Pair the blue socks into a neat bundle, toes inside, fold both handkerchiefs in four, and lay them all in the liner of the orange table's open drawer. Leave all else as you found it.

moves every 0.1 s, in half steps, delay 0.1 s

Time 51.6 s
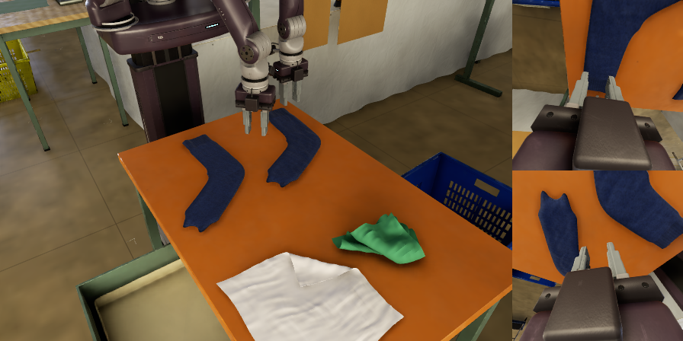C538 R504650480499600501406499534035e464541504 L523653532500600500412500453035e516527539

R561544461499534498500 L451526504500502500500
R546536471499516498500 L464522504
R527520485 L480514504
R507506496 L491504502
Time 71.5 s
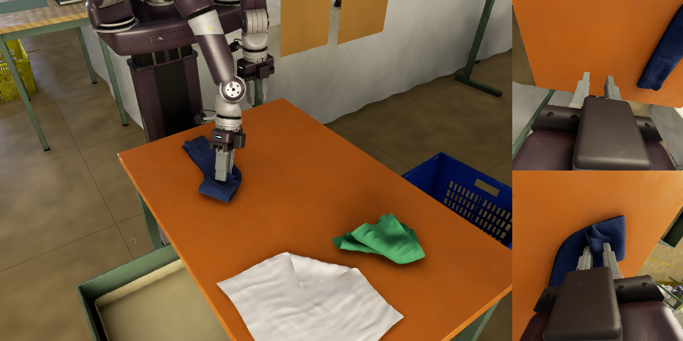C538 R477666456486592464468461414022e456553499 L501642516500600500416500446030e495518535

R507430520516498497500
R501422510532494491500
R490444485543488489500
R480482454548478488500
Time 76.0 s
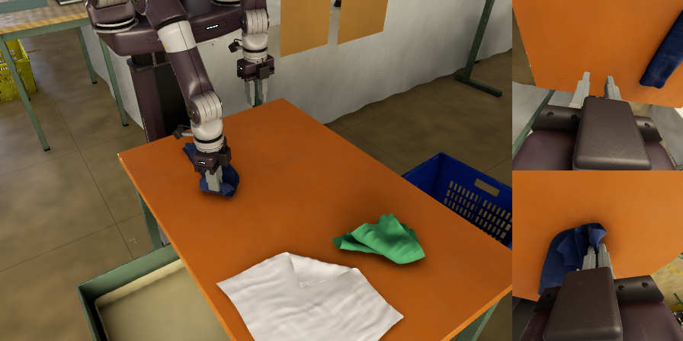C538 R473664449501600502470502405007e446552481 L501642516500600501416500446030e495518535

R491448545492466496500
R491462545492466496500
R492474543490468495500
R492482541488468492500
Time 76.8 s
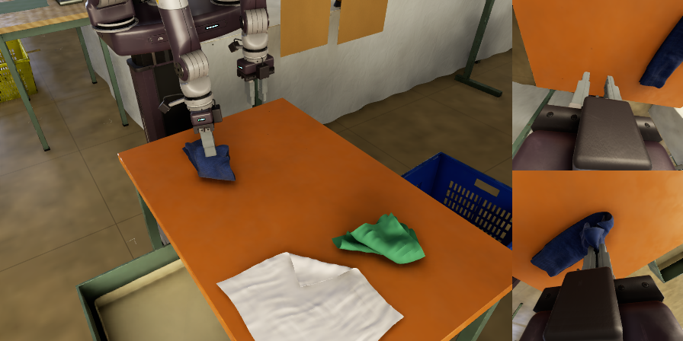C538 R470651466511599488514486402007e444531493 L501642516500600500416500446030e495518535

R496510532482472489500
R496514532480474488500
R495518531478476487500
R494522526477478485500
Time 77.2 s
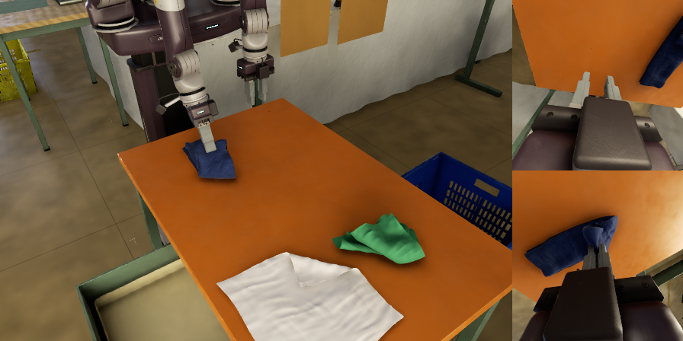C538 R469654472522595478532472410007e444531497 L501642516500600500416500446030e495518535

R495524525477478485500
R495528525476482484500
R495532522477488483500
R496532519480494483500
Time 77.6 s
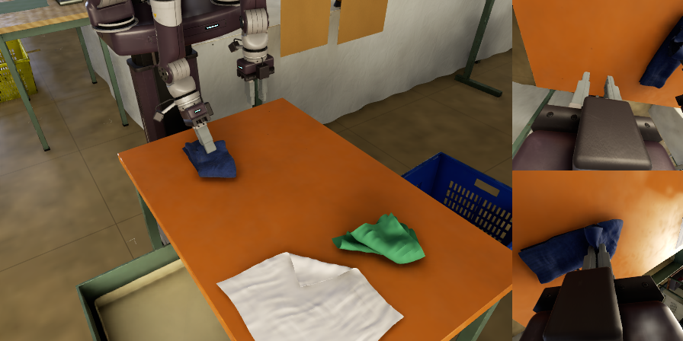C538 R467660478538586466541451423007e445542498 L501642516500600500416500446030e495518535

R498520513487496488500
hold
hold
hold
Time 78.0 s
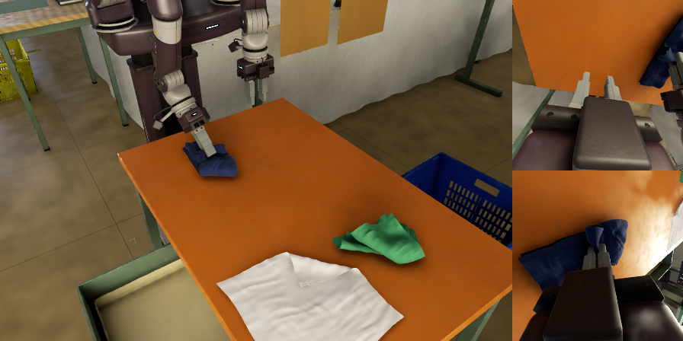C538 R467663480544580460540443428007e446548498 L501642516500600500416500446030e495518535

hold
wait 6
R498500501500500500515
hold
R498498501
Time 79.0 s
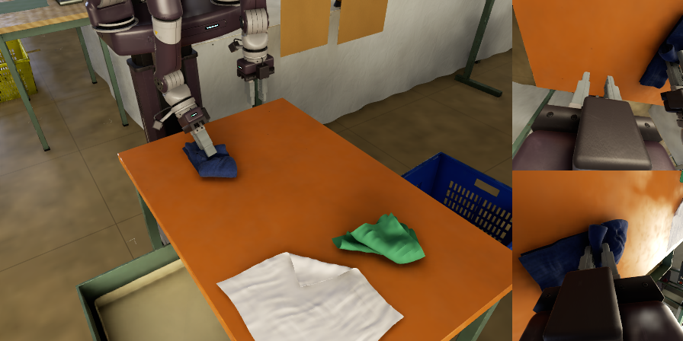C538 R467664480544581461540443428022e446548498 L501642516500600500416500446030e495518535

hold
R492486506
R481464518501500502500
R475444523509502511500
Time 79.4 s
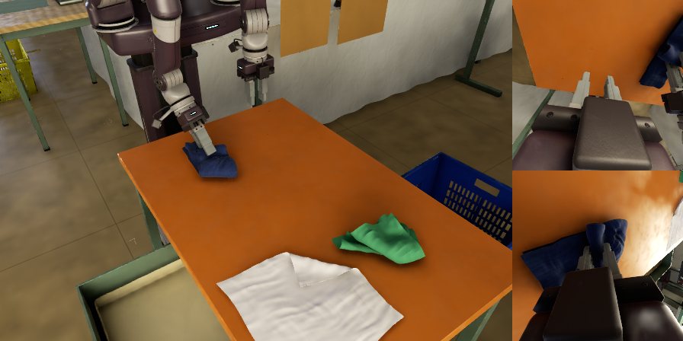C538 R466662481544581461540443428022e445547499 L501642516500600500416500446030e495518535

R479434518522504523500
R491442505533510530500
R505462490537518531500
R516482476537528529500
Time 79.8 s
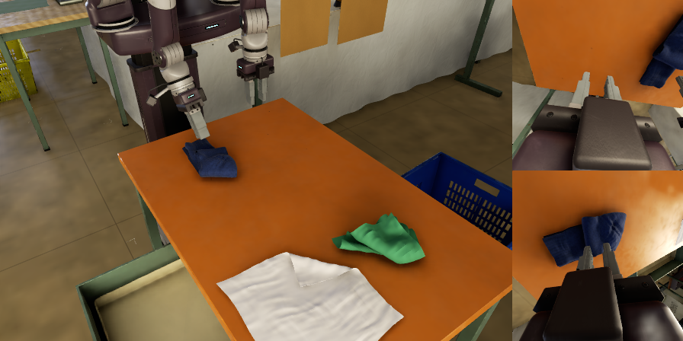C538 R463649483525594476542467416022e442526502 L500642517500600500416500446030e495518535

R524498467535536523500
R529508460531542521500
R531514456528544521500e530536461
R532514454520536517500e529542463
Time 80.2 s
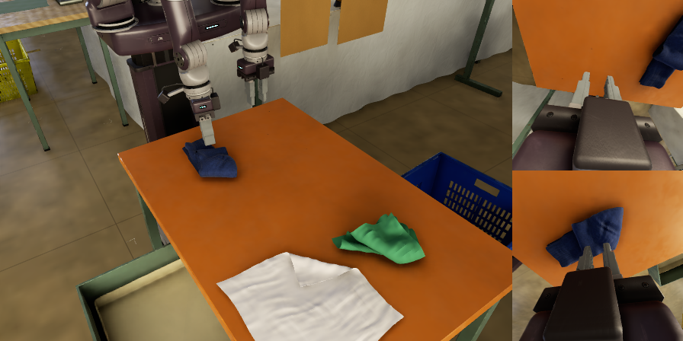C538 R469651474505600495519494402022e447529496 L501642516500600500416500446030e495518535

R532512457512522511500e522540471
R521508469504512505500
R510502487501504502500
hold
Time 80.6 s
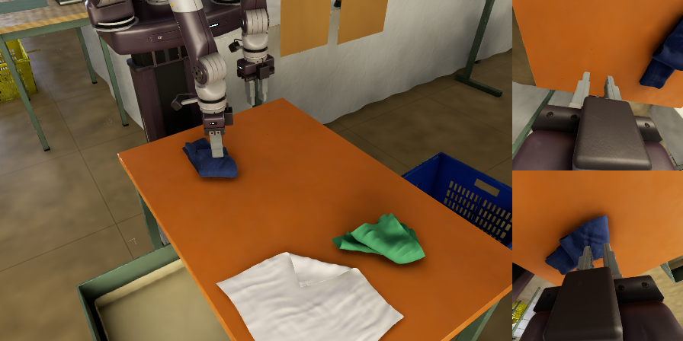C538 R474653467500600500507500400022e449534492 L501642516500600500416500446030e495518535

hold
R498498501
R499510498500500500530
R499534496501498502500
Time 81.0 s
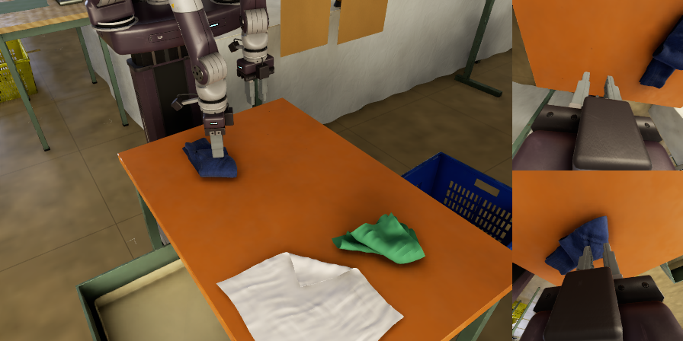C538 R474653467500600500508500400022e450535492 L501642516500600500416500446030e495518535

R499550496503496503500
R499550496503496503500
R499544498
R500536500500498500500
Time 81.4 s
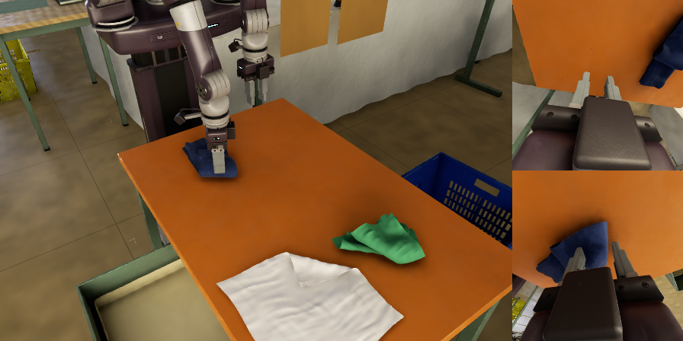C538 R474663466497600503510503401052e451543489 L501642516500600500416500446030e495518535

R498530501
R500522500
R498514501
hold
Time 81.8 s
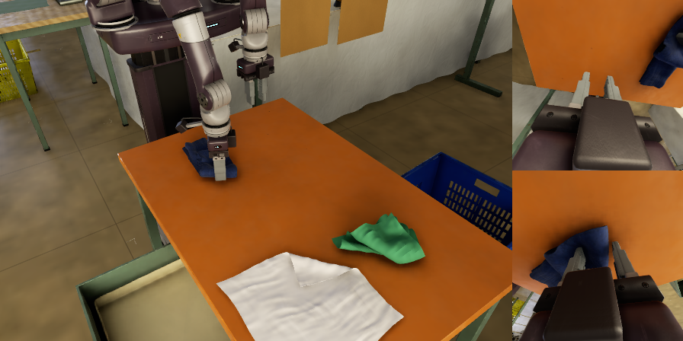C538 R474668466497600503511503401052e452549488 L500642517500600500416500446030e495518535

R498512501
hold
hold
R497512503496500498460
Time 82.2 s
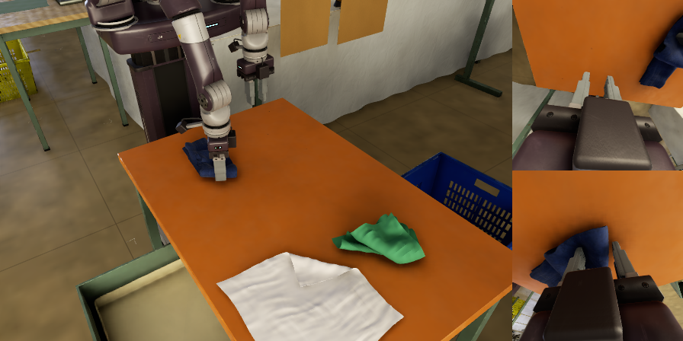C538 R474668466497600504511504401052e452550488 L501642516500600500416500446030e495518535

R498512501496500498460
R498510501497500500490
R497512500497500500493
R495512504497500500490
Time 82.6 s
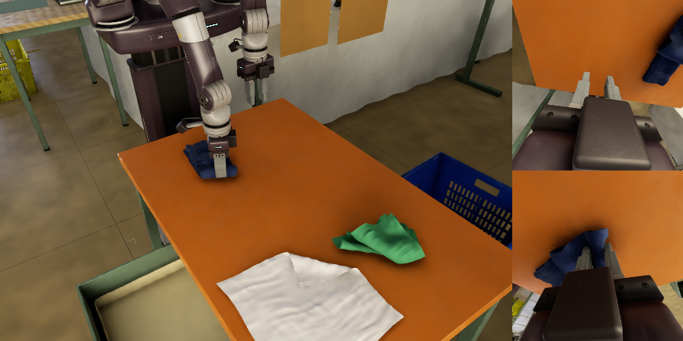C538 R475668466497600503511504401016e452550488 L501642516500600500416500446030e495518535

R495510504497500500492
R495512504500500500493
R495512504500500500493
hold
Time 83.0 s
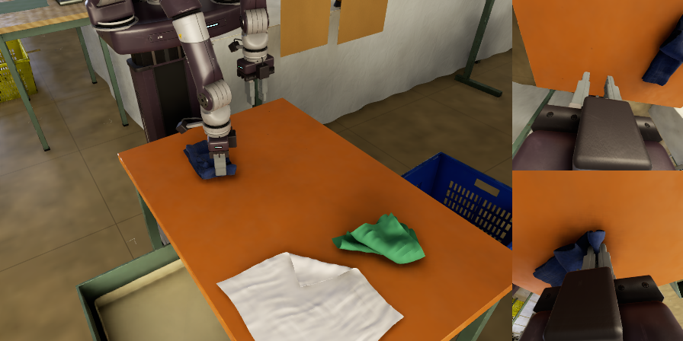C538 R475668466498600503511503401008e452549488 L501642517500600500416500446030e495518535

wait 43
R495510504
hold
hold
hold
R492494506499500498500
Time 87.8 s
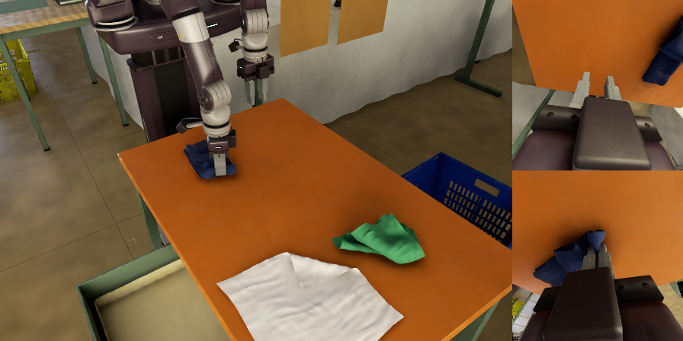C538 R475668466498600503511503401008e452549488 L501642516500600500416500446030e495518535

R487470516497496497500
R481446527495492497500
R477430538495486497500
R472430547496480495500
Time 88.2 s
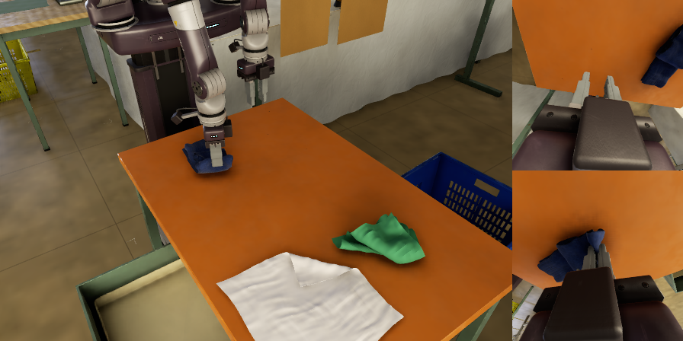C538 R472660469500600500515500401008e451542490 L501642516500600501416500446030e495518535

R467440554495476494500
R464458559492474494500
R461476565491470492500
R462498564488470489500
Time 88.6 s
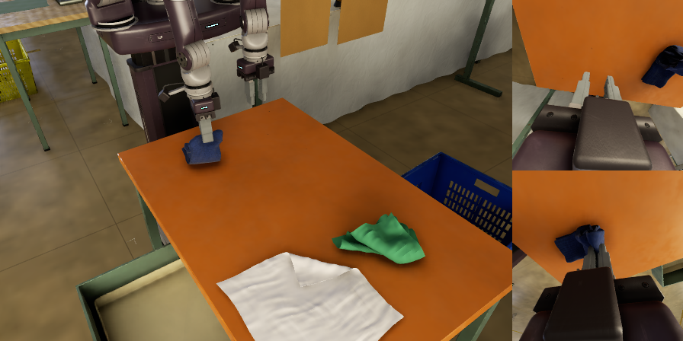C538 R465650481505600495532494406008e446527497 L501642516500600500416500446030e495518535

R466516555484472487500e502504514 Le498502501
R470532551483474486500
R472548547483476483500
R479552537483482483500
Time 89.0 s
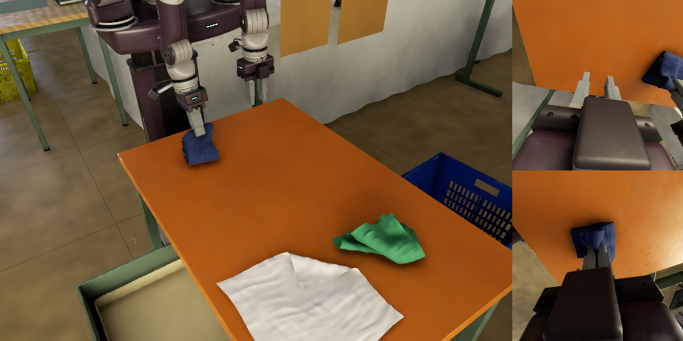C538 R458656493518597485551477417008e447530502 L501642516500600500416500446030e495518535

R484548527487490485500
R490534516491496489500
R495516507
hold
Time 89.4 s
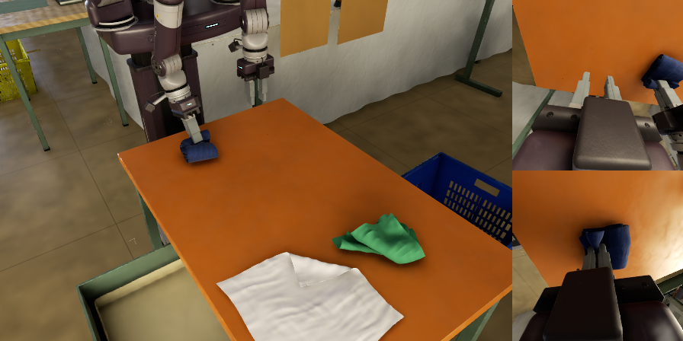C538 R455663497526594479552468421008e449540501 L501642516500600500416500446030e495518535

hold
hold
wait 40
R500500503500500500538
hold
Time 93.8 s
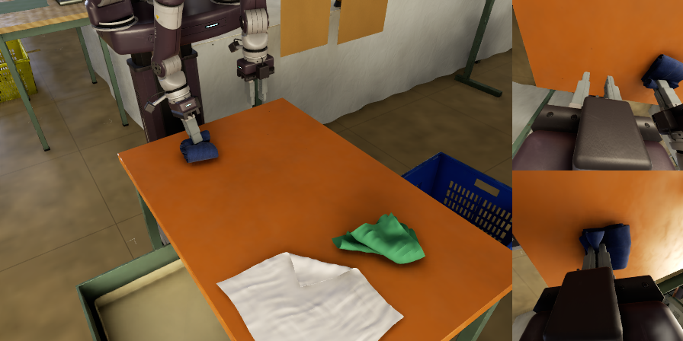C538 R455663497526594479552468421010e449540501 L501642516500600500416500446030e495518535

hold
R498498501499500498497
R498498501499500498490
R498498501500500500500
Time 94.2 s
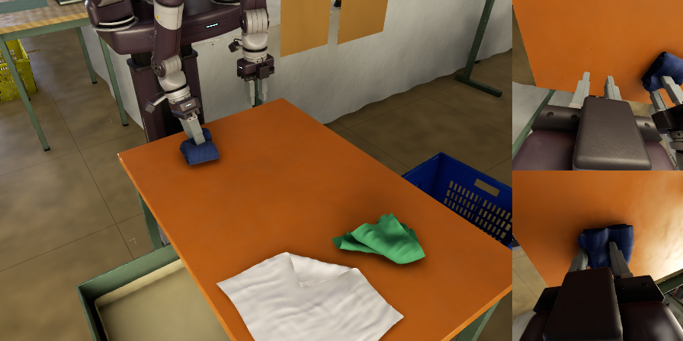C538 R455663497527594479552467421035e449540501 L501642516500600500416500446030e495518535

R498498501500500500510
hold
hold
hold
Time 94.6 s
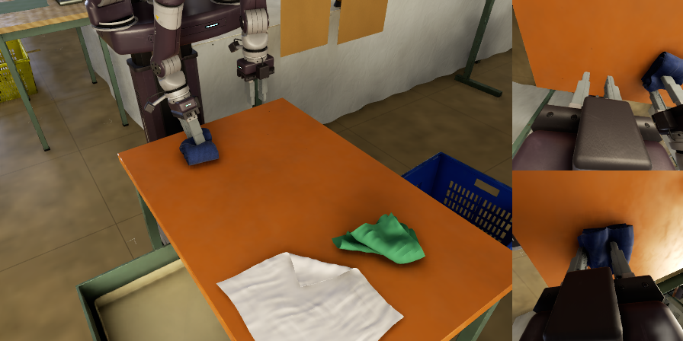C538 R455663497527594479552467421046e449540501 L501642516500600500416500446030e495518535

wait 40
R498490501501502502500
R494464505505510503500
R492444506514520507500
R496442501522536510500
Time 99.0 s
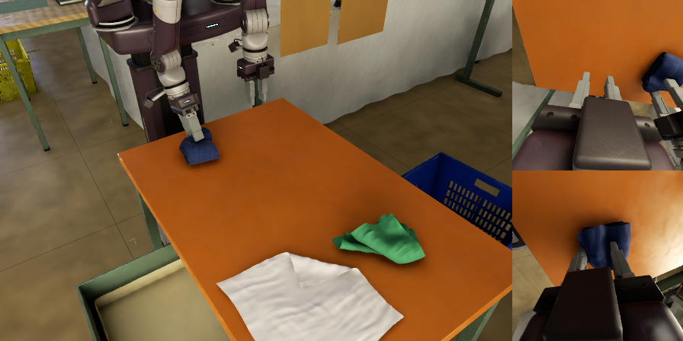C538 R454658497524595480549471418046e448537502 L501642516500600500416500446030e495518535

R500454494524548513500
R504468489524556513500
R507480489521560509500
R507488489515564506500
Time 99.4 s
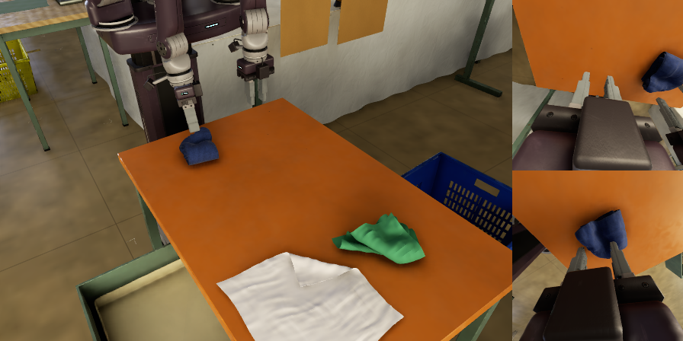C538 R455650496511599491518489402046e445524504 L501642516500600500416500446030e495518535

R506494492514564504500
R505496493510564502500
R504498492507562502500e508500488 Le498500501
R506498492507562502500
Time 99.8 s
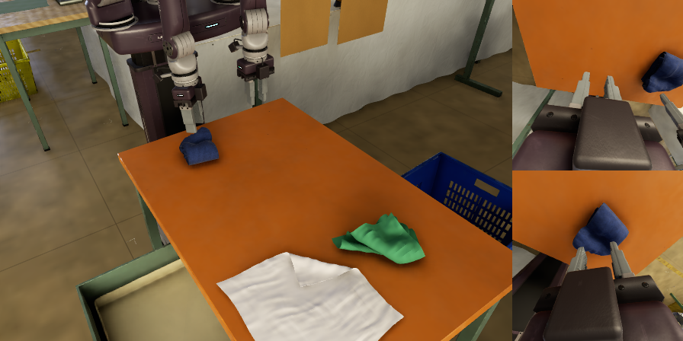C538 R456649494505600495471497404046e445522503 L501642516500600500416500446030e495518535

R506500492507564502500
R505500490506564500500
R504500492504562502500
R505498493505562503500
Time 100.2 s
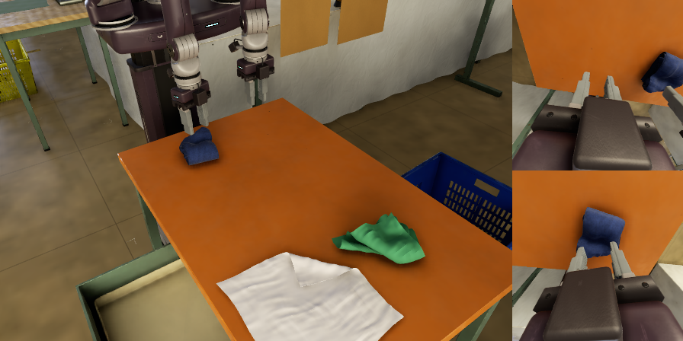C538 R458649491502600498431500428046e447523500 L501642516500600500416500446030e495518535

R505500493504556505500
R503500497501532502500
hold
hold
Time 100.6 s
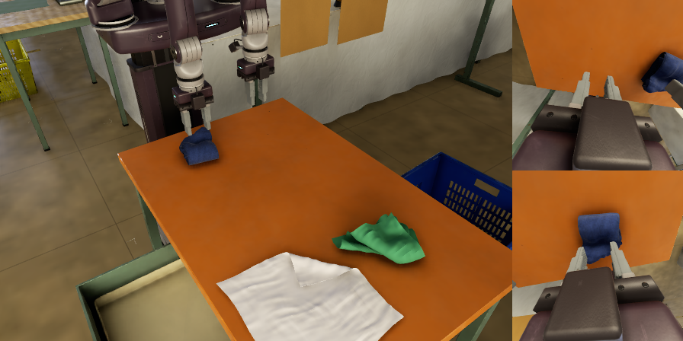C538 R458649490500600500412500453046e451523496 L501642516500600500416500446030e495518535

hold
R498498501
R498504501500500500540
R497524500500500500540
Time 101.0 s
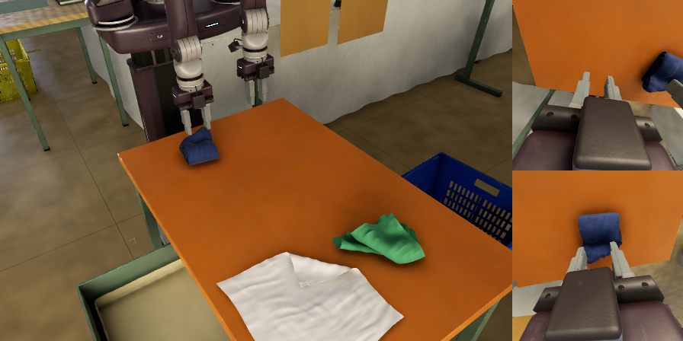C538 R458649490500600500412500453046e451522497 L501642516500600500416500446030e495518535

R497544497500500500534
R496552495
R496550498500500500500
R496546501e510546487 Le498500501
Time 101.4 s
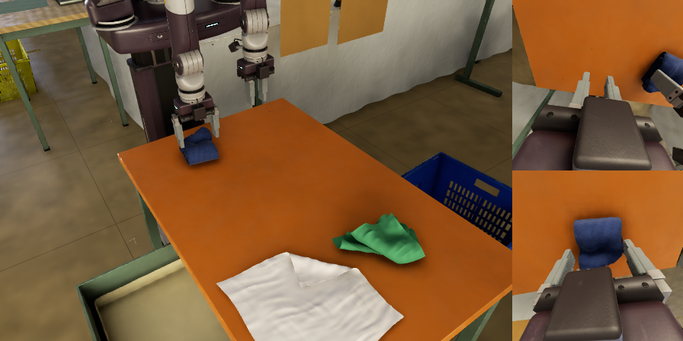C538 R458658490499600500412500453094e452530495 L501642516500600500416500446030e495518535

R497542500e512542487
R498534501e508534488
R498528501e506528492
R498520501e502514496 Le502498493
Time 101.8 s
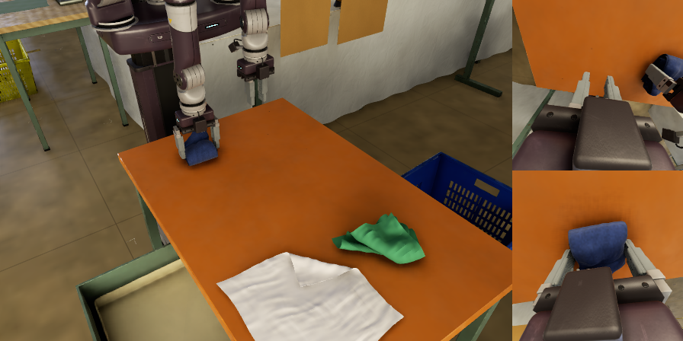C538 R457667490499600500412500453094e454539493 L501642516500600500416500446030e495518536

R500514500e503516495 Le500498494
R500506500
hold
hold
